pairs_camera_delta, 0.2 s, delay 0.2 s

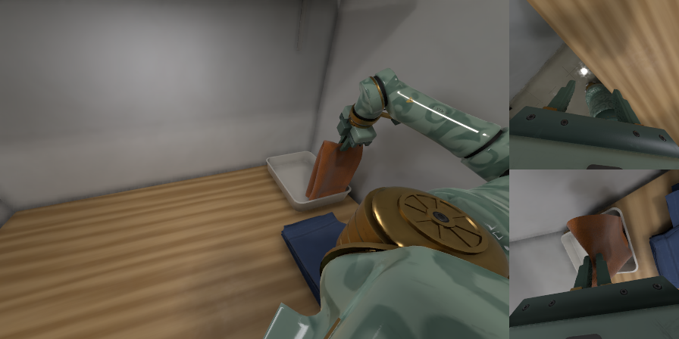R 285 -77 590, 5 45 89, 11 89 -45, 9. L -421 358 151, -7 77 63, 59 -48 65, 67. Base. Head -54 36. Camera 1318, 0 -81 -58

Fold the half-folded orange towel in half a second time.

R: position x=+2 y=+4 z=-5 rotation rx=-0.1 ry=+0.1 rz=+0.2 grip=-4 | L: position x=+0 y=+0 z=+0 | base forward=+0 left=+0 turn_left=+0.0
